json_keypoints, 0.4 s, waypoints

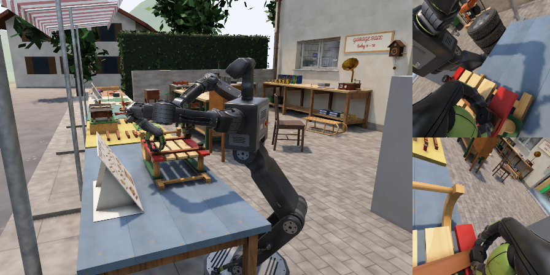R 411 -39 178, 1 0 -100, 2 -100 0, 24, tips 14 27 124, 24 66 126, 5 67 125, -10 42 56, -22 42 51. L 401 308 178, 0 -2 -100, 95 31 -1, 24, tips 17 -28 124, 23 -66 125, 7 -67 125, -10 -43 56, -22 -42 51. Base. Camera -390 1444 592, 40 -88 -25, -91 -41 0
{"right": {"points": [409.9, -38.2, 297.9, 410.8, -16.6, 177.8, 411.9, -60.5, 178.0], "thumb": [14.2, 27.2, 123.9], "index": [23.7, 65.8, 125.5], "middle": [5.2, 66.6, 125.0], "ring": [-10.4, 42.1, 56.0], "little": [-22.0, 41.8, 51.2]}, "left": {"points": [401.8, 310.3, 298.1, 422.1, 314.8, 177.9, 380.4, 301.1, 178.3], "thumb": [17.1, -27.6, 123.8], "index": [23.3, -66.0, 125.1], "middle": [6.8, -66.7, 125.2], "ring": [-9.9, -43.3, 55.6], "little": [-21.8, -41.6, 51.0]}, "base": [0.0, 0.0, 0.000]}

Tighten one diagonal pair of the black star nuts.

{"right": {"points": [409.5, -39.6, 296.9, 409.3, -23.4, 177.0, 410.7, -55.4, 176.9], "thumb": [14.2, 25.1, 123.9], "index": [23.8, 66.9, 125.6], "middle": [5.2, 67.7, 125.0], "ring": [-10.4, 41.3, 56.0], "little": [-21.4, 41.2, 51.8]}, "left": {"points": [402.4, 308.5, 298.8, 422.0, 313.6, 178.7, 382.5, 300.2, 178.9], "thumb": [17.0, -26.3, 123.9], "index": [23.7, -68.0, 125.2], "middle": [6.8, -67.8, 125.2], "ring": [-10.0, -43.6, 55.4], "little": [-21.4, -41.5, 51.1]}, "base": [-0.1, 0.0, 0.000]}
